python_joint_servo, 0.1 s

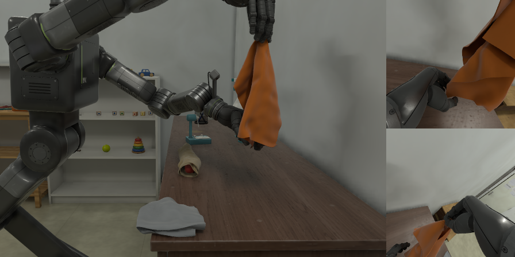R joints 116 29 -89 86 56 -115 93, 568 -230 1187, 16 -20 -97, 60 -76 25, 0, tips 16 43 124, 25 51 126, 4 48 125, -13 47 121, -28 49 109. L joints 59 3 -68 81 16 -49 109, 563 -199 928, 14 -81 -57, -98 -18 0, 25, tips 15 -27 125, 21 -67 126, 4 -67 126, -12 -68 122, -27 -70 109. Torso joints 279. Base. Camera 374 -993 1108, 4 98 -18, 100 -3 1
right.servo_j([2.024, 0.501, -1.550, 1.501, 0.976, -2.012, 1.618])
right.gripper.move(0.000)
right.move_thumb(0.016, 0.043, 0.124)
right.move_index(0.025, 0.051, 0.126)
right.move_middle(0.004, 0.048, 0.125)
right.move_ring(-0.013, 0.047, 0.121)
right.move_little(-0.028, 0.049, 0.109)
left.servo_j([1.027, 0.045, -1.182, 1.417, 0.271, -0.853, 1.896])
left.gripper.move(0.025)
left.move_thumb(0.015, -0.027, 0.125)
left.move_index(0.021, -0.067, 0.126)
left.move_middle(0.004, -0.067, 0.126)
left.move_ring(-0.012, -0.068, 0.122)
left.move_little(-0.027, -0.070, 0.109)
torso.move(0.279)
base.move(0.000, 0.000, 0.000)

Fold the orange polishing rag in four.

right.move_thumb(0.017, 0.062, 0.116)
right.move_index(0.020, 0.037, 0.120)
right.move_middle(0.005, 0.043, 0.122)
right.move_ring(-0.013, 0.047, 0.122)
left.servo_j([1.029, 0.049, -1.180, 1.426, 0.274, -0.858, 1.895])
left.gripper.move(0.015)
left.move_thumb(0.015, -0.032, 0.125)
left.move_index(0.021, -0.061, 0.126)
left.move_middle(0.004, -0.061, 0.126)
left.move_ring(-0.013, -0.063, 0.122)
left.move_little(-0.027, -0.066, 0.109)
